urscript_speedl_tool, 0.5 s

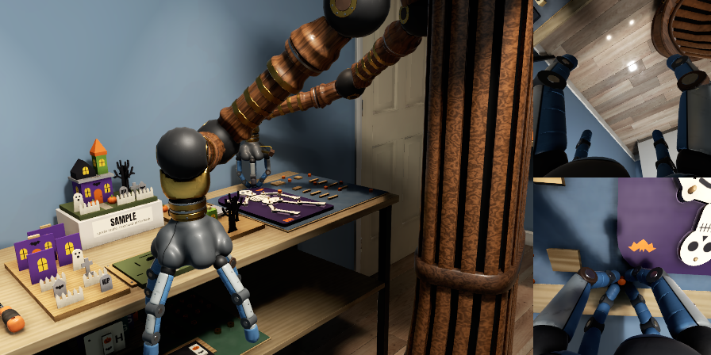R -75 532 1900, 0 100 0, -100 0 -1, 19, tips 0 -19 179, 20 0 179, 0 20 179, -20 0 179. L -135 432 729, 0 100 0, 53 0 85, 195, tips 0 110 179, 110 0 179, 0 -110 179, -110 0 179. Base. Camera 559, -1 26 97, 100 4 0

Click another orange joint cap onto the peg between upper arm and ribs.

speedl(in_tool([0.001, 0.001, 0.001, 0.00, 0.00, 0.00]), a=5) # right
rq_move(255) # right
set_thumb([0.000, 0.018, -0.010]) # right
set_index([-0.025, 0.000, -0.013]) # right
set_middle([0.000, -0.024, -0.014]) # right
set_ring([0.025, 0.000, -0.013]) # right
speedl(in_tool([0.000, 0.000, 0.000, 0.00, 0.00, 0.00]), a=5) # left
rq_move(0) # left
set_thumb([0.000, 0.000, 0.000]) # left
set_index([0.000, 0.000, 0.000]) # left
set_middle([0.000, 0.000, 0.000]) # left
set_ring([0.000, 0.000, 0.000]) # left
set_base([0.000, 0.000, 0.000])
